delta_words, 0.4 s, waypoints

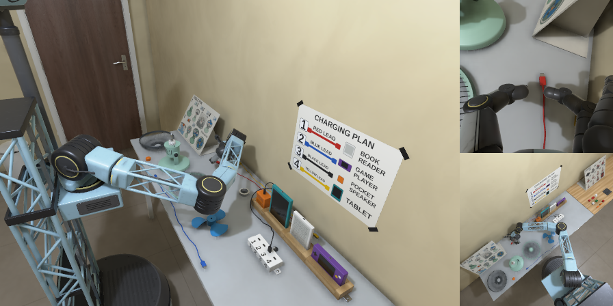R -51 883 1401, -36 78 52, 71 -13 69, 26, tips 0 -26 158, 30 125 156, 0 23 160, -30 125 157. Base. Camera 940, 1 52 86, 100 -2 0

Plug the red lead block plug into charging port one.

R right 19 up 2 away 2 ccw 2 tipright 1 close 1t500500500i500501500m500500500r500499500
